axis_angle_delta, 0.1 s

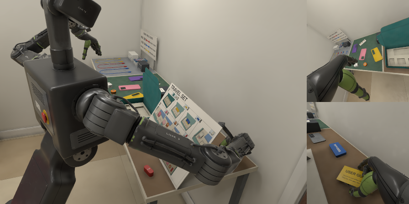R 589 -291 20, -10 49 -87, 98 21 1, 45, tips 15 6 124, 15 88 125, 6 44 74, -10 40 66, -21 39 60. L 334 452 330, 0 0 -100, -97 -26 0, 96, tips 15 12 123, 21 -106 124, 4 -106 125, -13 -107 122, -28 -104 102. Base. Camera -197 -668 680, 60 65 -47, 76 -65 6

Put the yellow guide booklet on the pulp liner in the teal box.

right position: 0.0 -0.1 -0.3; rotation: -0.66 -0.58 -0.48 0.1; gripper: 4.6; thumb: 0.0 0.0 0.0; index: 0.0 0.1 0.0; middle: 0.0 0.0 0.0; ring: 0.0 0.0 0.0; little: 0.0 0.0 0.0
left position: 0.0 0.0 0.0
